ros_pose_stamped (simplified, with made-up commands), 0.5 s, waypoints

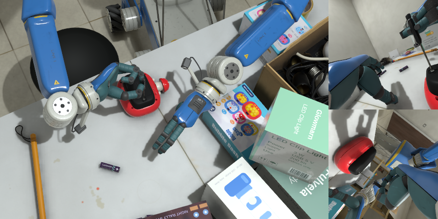R 523 -305 135, 31 94 -15, -95 31 -1, 0, tips 18 37 107, 19 54 109, 7 45 62. L 635 -290 50, 21 -62 -76, -65 49 -58, 85, tips 15 3 124, 21 -97 125, 4 -97 125. Base. Camera 1125 -509 1289, -41 17 -90, 29 96 6
right_pose: {position: {x: 0.5235, y: -0.3053, z: 0.1345}, orientation: {x: -0.449, y: 0.610, z: 0.379, w: 0.531}}
right_gripper: {position: 0.0000}
right_thumb: {thumb_x: 0.0175, thumb_y: 0.0369, thumb_z: 0.1066}
right_index: {index_x: 0.0192, index_y: 0.0538, index_z: 0.1087}
right_middle: {middle_x: 0.0068, middle_y: 0.0454, middle_z: 0.0624}
left_pose: {position: {x: 0.6347, y: -0.2895, z: 0.0496}, orientation: {x: 0.369, y: -0.862, z: 0.347, w: 0.028}}
left_gripper: {position: 0.0847}
left_thumb: {thumb_x: 0.0152, thumb_y: 0.0031, thumb_z: 0.1243}
left_index: {index_x: 0.0211, index_y: -0.0965, index_z: 0.1254}
left_middle: {middle_x: 0.0042, middle_y: -0.0968, middle_z: 0.1252}
base: {forward: 0.0000, left: 0.0000, turn_left: 0.000}

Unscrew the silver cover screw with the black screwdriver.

right_pose: {position: {x: 0.5235, y: -0.3053, z: 0.1385}, orientation: {x: -0.448, y: 0.610, z: 0.379, w: 0.532}}
right_thumb: {thumb_x: 0.0198, thumb_y: 0.0468, thumb_z: 0.1027}
right_index: {index_x: 0.0212, index_y: 0.0417, index_z: 0.0986}
right_middle: {middle_x: 0.0068, middle_y: 0.0455, middle_z: 0.0623}
left_pose: {position: {x: 0.6346, y: -0.2895, z: 0.0497}, orientation: {x: 0.369, y: -0.862, z: 0.347, w: 0.027}}
